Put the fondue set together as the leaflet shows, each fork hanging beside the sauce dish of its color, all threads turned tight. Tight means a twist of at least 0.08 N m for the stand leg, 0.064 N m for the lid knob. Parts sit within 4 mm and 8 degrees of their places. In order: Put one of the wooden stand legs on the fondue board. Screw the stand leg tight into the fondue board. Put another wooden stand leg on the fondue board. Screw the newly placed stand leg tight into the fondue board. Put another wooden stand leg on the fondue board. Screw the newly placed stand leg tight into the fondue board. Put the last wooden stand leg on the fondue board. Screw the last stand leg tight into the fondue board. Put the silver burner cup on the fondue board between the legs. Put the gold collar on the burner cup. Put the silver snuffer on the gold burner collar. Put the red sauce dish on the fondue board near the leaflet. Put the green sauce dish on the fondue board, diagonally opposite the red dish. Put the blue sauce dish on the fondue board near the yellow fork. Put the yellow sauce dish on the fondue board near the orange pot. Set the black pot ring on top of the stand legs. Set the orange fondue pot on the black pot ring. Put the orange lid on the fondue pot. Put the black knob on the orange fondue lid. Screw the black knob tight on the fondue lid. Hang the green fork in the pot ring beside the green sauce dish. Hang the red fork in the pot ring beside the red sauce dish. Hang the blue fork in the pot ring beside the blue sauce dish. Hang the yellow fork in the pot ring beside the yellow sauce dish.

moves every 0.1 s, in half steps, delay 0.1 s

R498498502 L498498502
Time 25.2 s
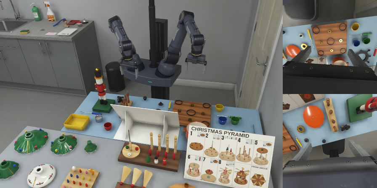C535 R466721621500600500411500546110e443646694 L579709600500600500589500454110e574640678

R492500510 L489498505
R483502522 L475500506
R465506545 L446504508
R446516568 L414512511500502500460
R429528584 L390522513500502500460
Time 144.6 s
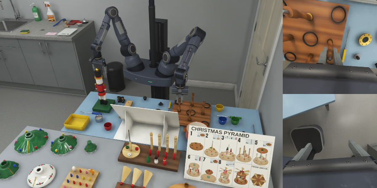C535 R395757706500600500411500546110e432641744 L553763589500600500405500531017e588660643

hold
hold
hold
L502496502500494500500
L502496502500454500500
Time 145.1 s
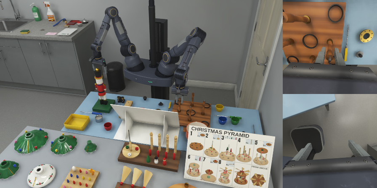C535 R395757706500600500411500546110e432641744 L553764589500600500406500535026e589660642

L500498502498410500500
L498498502498392500500
L500498502500390500500
L500498500500388500500
L500498502500388500500
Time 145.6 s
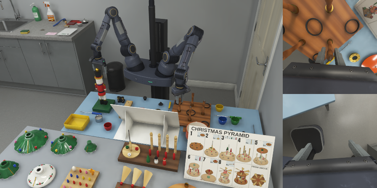C535 R395757706500600500411500546110e432641744 L553763589500600500412500452026e584657643

L500498502500386500500
L500498502500390500500
L502498502500390500500e488494501
L502500502500390500500
L500500502500386500500
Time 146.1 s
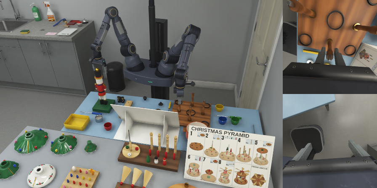C535 R395757706500600500411500546110e432641744 L553763589500600500499500400026e580655643

L498498502500386500500
L500498502500390500500
L500498502500390500500
L500498502500388500500
L500498502498390500500
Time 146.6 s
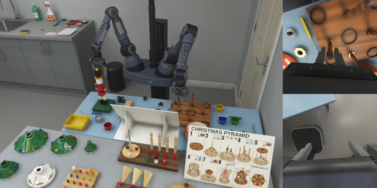C535 R395757706500600500411500546110e432641744 L553763589500600500582500442026e574652643

L502500502498390500500
L502500502500388500500
L500498502500388500500e489496498
L500498502500390500500
L501498504500388502500
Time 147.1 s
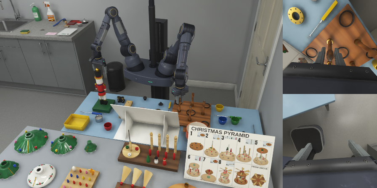C535 R395757706500600500411500546110e432641744 L553763589500600500591500542026e570651643

L498498502498390500500
L500498500498386500500
L500500500500388500500
L500500502500390500500
L500498502500390500500
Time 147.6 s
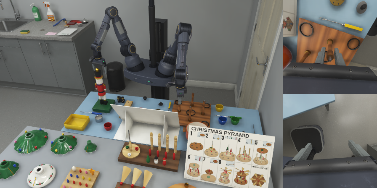C535 R395757706500600500411500546110e432641744 L553763589500600500498500600026e565649643

L501498504500386500500
L500500502500388500500
L500500502498390500500e482498500
L502498500498398500474
L502498502500436500500
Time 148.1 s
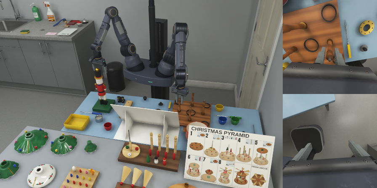C535 R395757706500600500411500546110e432641744 L553763589500600500412500547026e558648643

L500498502500478500500
hold
hold
hold
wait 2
L500500502500546500500
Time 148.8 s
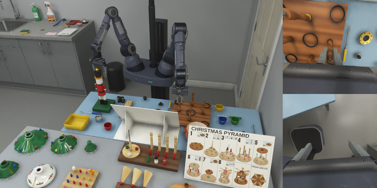C535 R395757706500600500411500546110e432641744 L553763589500600500404500529017e557648643

L500500502500594500500
L500500502500612500500
L500500502500610500500
L500500502500612500500
L500500502500612500500
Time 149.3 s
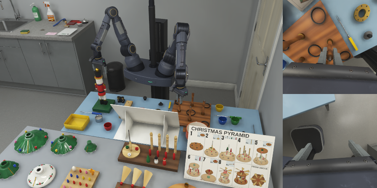C535 R395757706500600500411500546110e432641744 L553763589500600500451500587017e561649643

L500500502500612500500
L500500502500614500500
L500500502500610500500
L500500502500612500500
L500500502500612500500
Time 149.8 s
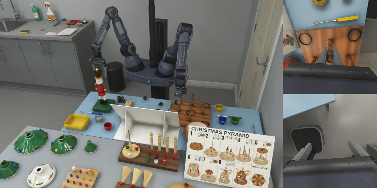C535 R395757706500600500411500546110e432641744 L553763589500600500553500585017e567650643

L500500502500614500500
L500500502500614500500
L500500502500612500500
L500500502500612500500
L500500502500612500500
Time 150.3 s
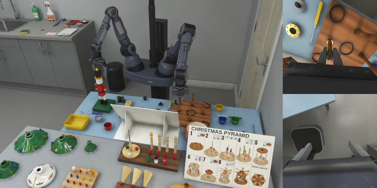C535 R395757706500600500411500546110e432641744 L553763589500600500600500496017e572651643

L500500502500612500500
L500500502500612500500
L500500502500612500500e523510501
L500500502500610500500
L500500502500610500500
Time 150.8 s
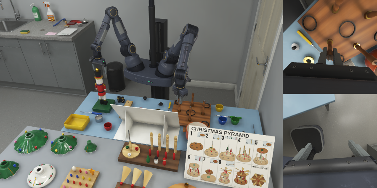C535 R395757706500600500411500546110e432641744 L553763589500600500545500410017e576653643

L500500502500612500500
L500500502500612500500
L500500502500614500500
L500500502500610500500
L500500502500610500500
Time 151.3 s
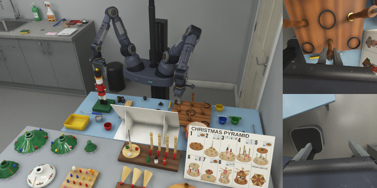C535 R395757706500600500411500546110e432641744 L553764589500600500454500411017e581656643

L500500502500612500500e524514499
L500500502500614500500
L500500502500612500500
L500500502500606500510
L500500502500566500509
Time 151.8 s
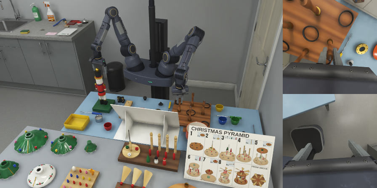C535 R395757706500600500411500546110e432641744 L553764589500600500400500507017e587659642

L500500502500524500500
hold
hold
hold
L500498502500492500500
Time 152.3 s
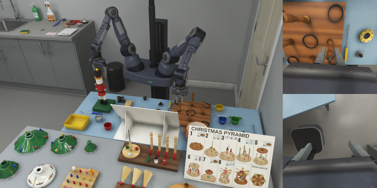C535 R395757706500600500411500546110e432641744 L553764589500600500407500536026e588660642

L500498502500454500500
L500498502498412500500
L500498502498392500500
L500498502500388500500
L502498502500388500500
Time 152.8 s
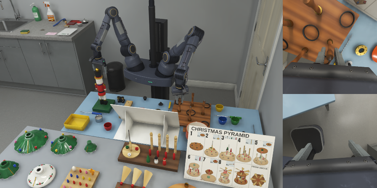C535 R395757706500600500411500546110e432641744 L553764589500600500402500481026e585658643

L502498502500390500500
L500498502500386500500
L500498500500388500500e488492501
L500498502500388500500
L500498502500390500500
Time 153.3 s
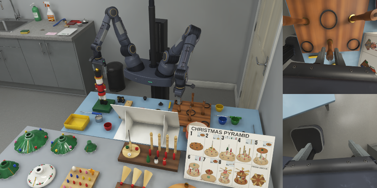C535 R395757706500600500411500546110e432641744 L553764589500600500469500405026e580655643

L500498502500388500500
L500498502498386500500
L500498502498388500500
L500498502500388500500
L500498502500386500500
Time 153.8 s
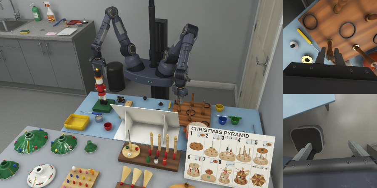C535 R395757706500600500411500546110e432641744 L553764589500600499567500425026e575653643

L500500502500388500500
L500500502500388502500
L500498502500386500500e490496500
L500498502500388500500
L500498502500388500500
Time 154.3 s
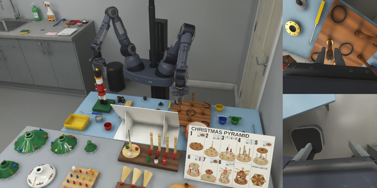C535 R395757706500600500411500546110e432641744 L553764589500600500598500522026e570651643

L500498502500390500500
L500498502498386500500
L500500502498388500500
L500500502500390500500
L500498502500390500500
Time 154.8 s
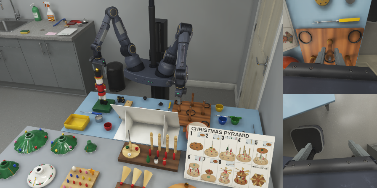C535 R395757706500600500411500546110e432641744 L553764589500600500527500596026e565650643

L500498502500386500500
L500500502500390500500
L502500500498390500500
L500498502498388500500e482496500
L500498502500398500474
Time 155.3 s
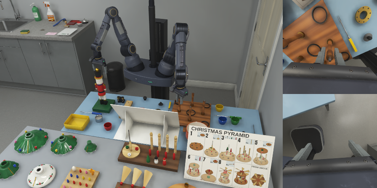C535 R395757706500600500411500546110e432641744 L553764589500600500430500571026e558648643

L500498502500436500500
hold
hold
L500498502500500500500
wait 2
L500500502500548500500
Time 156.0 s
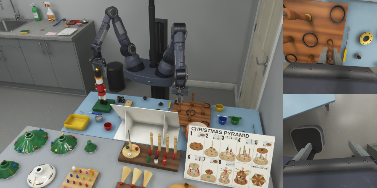C535 R395757706500600500411500546110e432641744 L553764589500600500404500529017e556648643

L500500502500594500500
L500500502500610500500
L502500502500610500500
L502500502500612500500
L500500502500612500500
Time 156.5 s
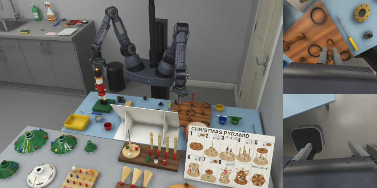C535 R395757706500600500411500546110e432641744 L553764589500600500452500588017e561649643

L500500502500612500500
L502500502500612500500
L502500502500614500500
L500500502500612500500
L500500502500610500500
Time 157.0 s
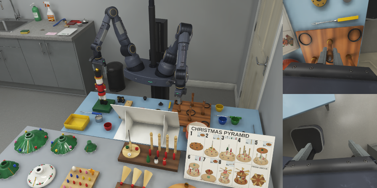C535 R395757706500600500411500546110e432641744 L553764589500600500553500585017e566650643

L500500502500610500500
L500500502500614500500
L500500502500612500500
L500500502500614500500
L500500502500610500500
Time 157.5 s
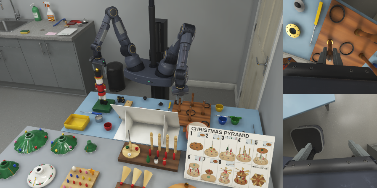C535 R395757706500600500411500546110e432641744 L553764589500600500600500495017e571651643

L500500502500612500500
L500500502500612500500
L500500502500612500500
L500500502500614500500e523510501
L500500502500612500500
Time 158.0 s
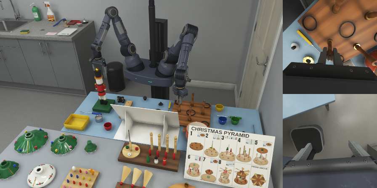C535 R395757706500600500411500546110e432641744 L553764589500600500555500416017e576653643

L500500502500612500500
L500500502500610500500
L500500502500612500500
L500500502500610500500
L500500502500612500500
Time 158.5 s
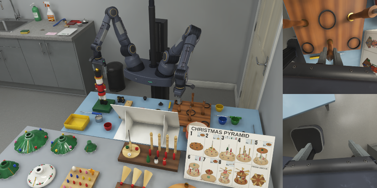C535 R395757706500600500411500546110e432641744 L553764589500600500445500417017e581655643

L500500502500612500500
L500500502500612500500e524514499
L500500502500612500500
L500500502500604500510
L500500502500564500509
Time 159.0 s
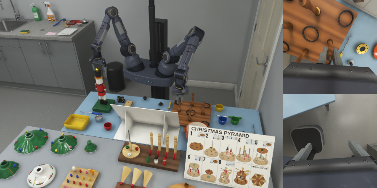C535 R395757706500600500411500546110e432641744 L553764589500600500400500508017e586659642

hold
hold
L500498502500492500500
L500498502500452500500
L500498502500410500500
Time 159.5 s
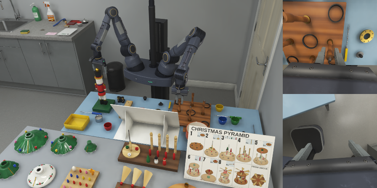C535 R395757706500600500411500546110e432641744 L553764589500600500406500534026e588660642

L500498502498392500500
L500498502498388500500
L500498502500388500500
L500498502500390500500
L500498502500390500500
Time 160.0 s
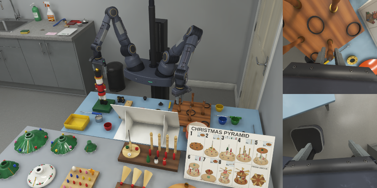C535 R395757706500600500411500546110e432641744 L553764589500600500419500442026e582656642

L502498502500388500500
L502498500500388500500e488494501
L500498502500388500500
L500498502500388500500
L500498502500388500500
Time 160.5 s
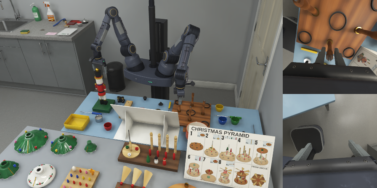C535 R395757706500600500411500546110e432641744 L553764589500600500499500400026e578654643

L500500502500386500500
L500500502500388500500
L500498502498386500500
L500498502498390500500
L501498504500390500500
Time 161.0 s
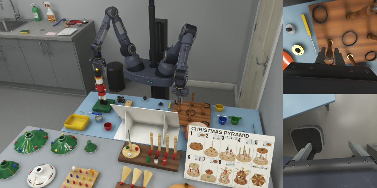C535 R395757706500600500411500546110e432641744 L553764589500600500587500451026e572652643

L500498502500390500500
L500498500500388500500e487496499
L500498502500390500500
L500500502500390502500
L500500502498388500500
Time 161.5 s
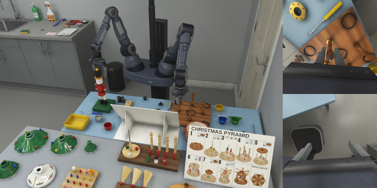C535 R395757706500600500411500546110e432641744 L553764589500600500580500561026e568650643

L500498502498388500500
L500498502500388500500
L500500502500388500500
L500500502500390500500
L500498502500388500500
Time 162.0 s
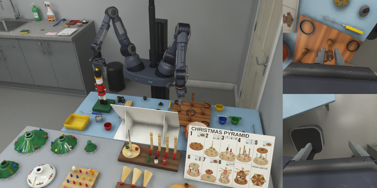C535 R395757706500600500411500546110e432641744 L553764589500600500487500599026e562649643

L502498500498388500500
L502498502498388500500e480498501
L500498502500394500474
L500498502500434500500
L500500502500478500500
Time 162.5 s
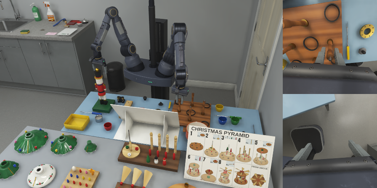C535 R395757706500600500411500546110e432641744 L553764589500600500408500538026e555648642

hold
hold
hold
hold
hold
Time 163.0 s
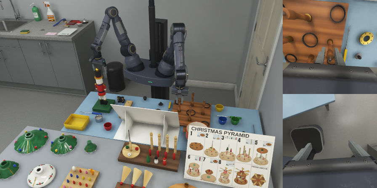C535 R395757706500600500411500546110e432641744 L553764589500600500404500529019e554648642

hold
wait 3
L500498502500550500500
L500498502500598500500
L500498502500616500500
L500498502500616500500
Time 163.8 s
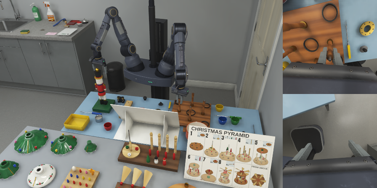C535 R395757706500600500411500546110e432641744 L553764589500600500421500562017e557648643

L500498502500616500500
L500498502500616500500
L500498502500616500500
L500498502500616500500
L500498502500616500500
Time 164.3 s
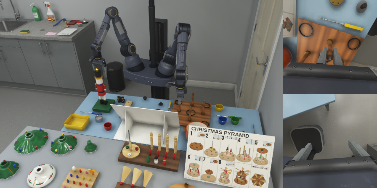C535 R395757706500600500411500546110e432641744 L553764589500600500519500598017e564649643

L500498502500618500500
L500498502500616500500
L500498502500618500500
L500498502500616500500
L500498502500618498500
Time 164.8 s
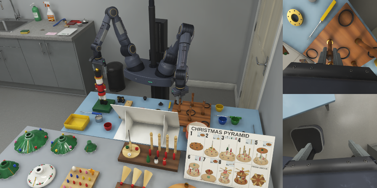C535 R395757706500600500411500546110e432641744 L553764589500600500596500528017e569651643

L500498502500618498500
L500498502500616500500
L500498502500616500500
L500498502500618500500e524510499
L500498502500616500500
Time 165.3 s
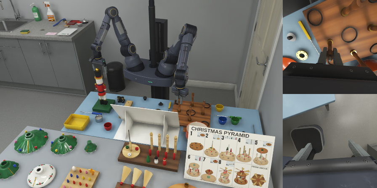C535 R395757706500600500411500546110e432641744 L553764589500600500575500434017e574652643

L502498502500618500500
L500498502500618500500
L500498502500616500500
L500498502500618500500
L500498502500616500500
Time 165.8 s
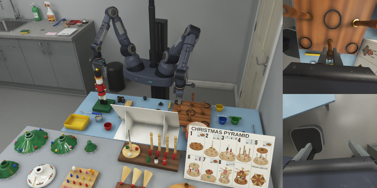C535 R395757706500600500411500546110e432641744 L553764589500600500465500406017e579655642

L502498502500596500500
L502498502500574500500
L500498502500562500500
L500498502500554500500
L500498502500548500500
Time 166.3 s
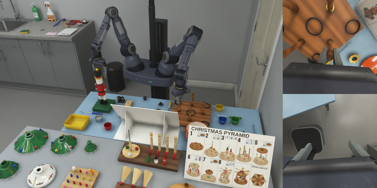C535 R395757706500600500411500546110e432641744 L553764589500600500407500463017e583657642

L500498502500542500500e512508499
L500498502500536500500
L500498502500532500500
L500498502500530500500
L500498502500528500500
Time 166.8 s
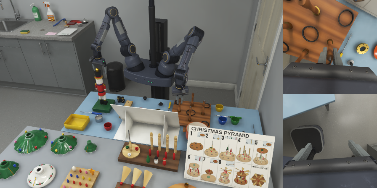C535 R395757706500600500411500546110e432641744 L553764589500600500400500501017e585658642

L500498502500524500500
L500498502500522500500
L500498500500522500500
L500498500500522500500
L500498502498522500500
